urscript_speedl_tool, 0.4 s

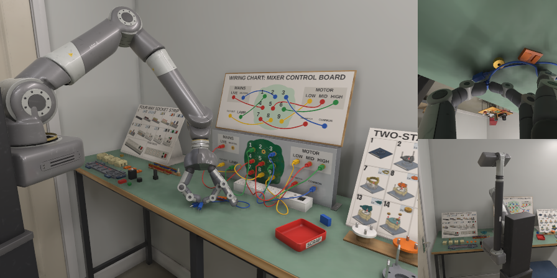R -27 396 829, 2 92 -39, 100 -3 -2, 3, tips 0 -14 156, 30 110 169, 0 13 163, -30 102 173. Base. Camera 416, 0 22 98, 100 1 0

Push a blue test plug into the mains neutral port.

speedl(in_tool([-0.065, 0.046, -0.045, 0.00, 0.00, 0.00]), a=5)
rq_move(255)
set_thumb([0.000, -0.010, 0.011])
set_index([0.000, -0.003, 0.002])
set_middle([0.000, 0.019, 0.017])
set_ring([0.000, -0.013, 0.004])
set_base([0.000, 0.000, 0.000])
